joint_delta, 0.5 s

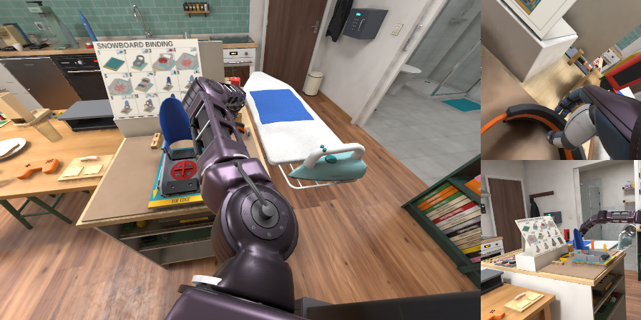R joints 106 54 115 55 -93 -42 -52, 257 -746 55, -2 7 -100, 42 -90 -7, 30, tips 12 18 104, 20 61 105, 6 61 105, -8 34 55, -18 32 50. Torso joints 650. Base. Head -78 46. Camera 67 -83 512, 14 -68 -72, -98 -20 0

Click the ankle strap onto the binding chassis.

R486504515496505507496492t500505500i500495500m500496500r500500500l500500500 B500500500
